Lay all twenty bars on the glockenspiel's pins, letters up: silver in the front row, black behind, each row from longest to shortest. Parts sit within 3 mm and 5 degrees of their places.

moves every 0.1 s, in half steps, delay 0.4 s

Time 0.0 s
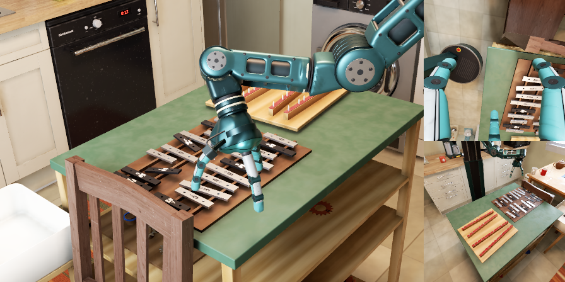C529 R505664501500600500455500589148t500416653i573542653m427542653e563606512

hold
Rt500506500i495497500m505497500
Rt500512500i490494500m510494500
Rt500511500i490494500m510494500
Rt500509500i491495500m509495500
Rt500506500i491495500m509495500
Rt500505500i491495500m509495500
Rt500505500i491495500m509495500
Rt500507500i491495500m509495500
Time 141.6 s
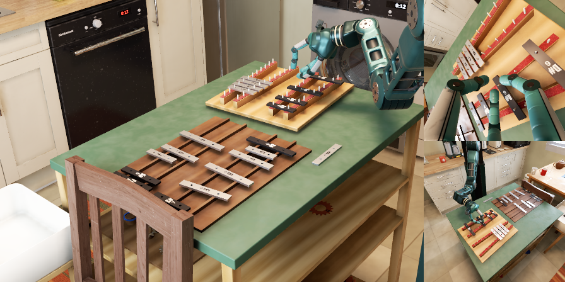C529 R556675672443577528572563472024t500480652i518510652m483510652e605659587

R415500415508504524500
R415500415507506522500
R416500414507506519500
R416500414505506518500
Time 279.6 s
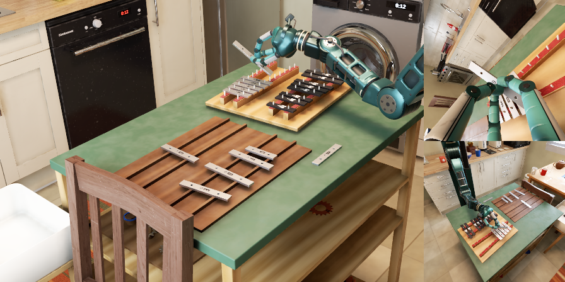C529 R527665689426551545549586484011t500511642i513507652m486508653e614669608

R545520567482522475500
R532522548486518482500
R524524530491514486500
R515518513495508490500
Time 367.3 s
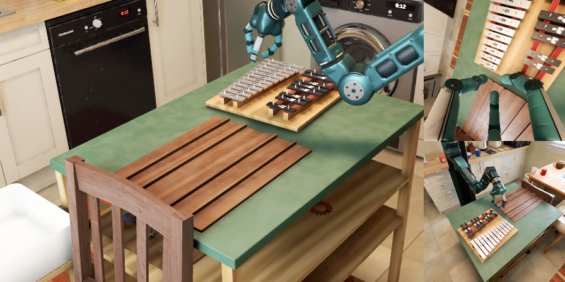C529 R524651650474592530562539432030t500477652i520512653m479512652e586656600

done
